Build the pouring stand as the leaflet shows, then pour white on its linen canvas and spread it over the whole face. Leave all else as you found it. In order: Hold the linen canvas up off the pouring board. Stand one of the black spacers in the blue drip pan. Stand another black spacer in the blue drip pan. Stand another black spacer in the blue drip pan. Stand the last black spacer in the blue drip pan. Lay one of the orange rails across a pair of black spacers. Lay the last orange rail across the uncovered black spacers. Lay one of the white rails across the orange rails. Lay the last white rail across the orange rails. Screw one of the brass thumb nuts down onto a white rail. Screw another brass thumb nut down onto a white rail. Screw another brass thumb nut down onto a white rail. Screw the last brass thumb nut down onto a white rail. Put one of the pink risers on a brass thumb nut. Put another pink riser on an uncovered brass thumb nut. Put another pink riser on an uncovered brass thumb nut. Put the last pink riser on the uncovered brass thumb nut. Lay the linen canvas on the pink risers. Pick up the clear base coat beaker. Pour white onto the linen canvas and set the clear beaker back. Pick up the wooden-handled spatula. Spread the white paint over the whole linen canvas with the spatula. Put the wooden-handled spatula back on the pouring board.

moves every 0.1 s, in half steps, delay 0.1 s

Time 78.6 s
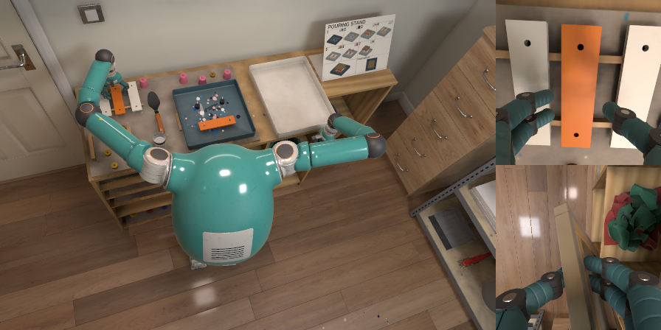C562 R637875472500600500462500593009t500487644i512513645m488512646e649770415 L388854513500600500595500532052t500535645i512466647m488466647e388790438

L503532501
L505514502
L508502503
L510500503
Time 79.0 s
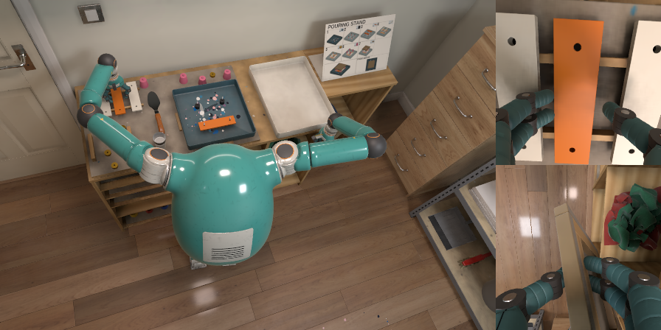C562 R637875472500600500462500593009t500487644i512513645m488512646e649770415 L389859514500600500595500532052t500535645i512466647m488466647e389792439

L504500500
L497502499
L495504498
L497508499
